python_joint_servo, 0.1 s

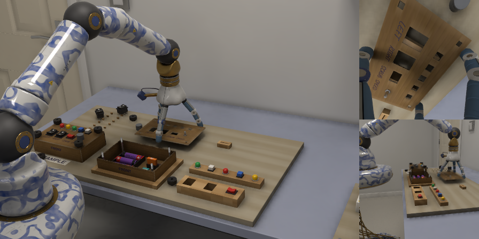R joints 3 51 -10 76 9 54 -15, 621 -81 47, 0 0 -100, 100 1 0, 142, tips 0 -91 142, 74 43 146, -73 42 146. Torso joints 533. Base. Camera -592 -832 766, 77 46 -44, 48 -87 -7
arm.servo_j([0.045, 0.886, -0.168, 1.322, 0.166, 0.944, -0.257])
arm.gripper.move(0.142)
arm.move_thumb(0.000, -0.091, 0.142)
arm.move_index(0.074, 0.043, 0.146)
arm.move_middle(-0.073, 0.042, 0.146)
torso.move(0.533)
base.move(0.000, 0.000, 0.000)

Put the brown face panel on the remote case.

arm.servo_j([0.045, 0.879, -0.169, 1.319, 0.165, 0.955, -0.256])
arm.move_thumb(0.000, -0.090, 0.143)
arm.move_index(0.073, 0.041, 0.147)
arm.move_middle(-0.071, 0.039, 0.147)
